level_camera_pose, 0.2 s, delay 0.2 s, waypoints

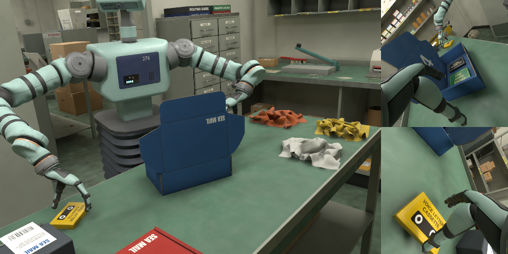R -363 470 777, -3 98 -21, 99 0 -14, 81, tips 13 -11 103, 17 89 104, 3 89 105. L 110 363 1098, -14 99 -5, 70 14 70, 81, tips 13 10 103, 17 -88 105, 4 -90 105. Base. Camera 510, -2 32 95, 100 7 0
R409617444497598479599500486081t500500500i500500500m500500500 L528591524486599495570514570081t500500500i500500500m500500500 B500500500

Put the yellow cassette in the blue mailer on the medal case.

R407621446497598480599500486081t500501500i500499500 L527591525486599495570514570081i500499500m500499500
